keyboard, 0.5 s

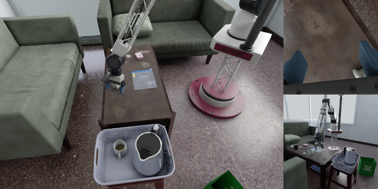R -182 723 722, -13 94 -30, -92 -1 38, 94. Camera 872, -1 73 68, 100 1 0

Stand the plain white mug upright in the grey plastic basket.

> a18 f15 w119 k1 q2
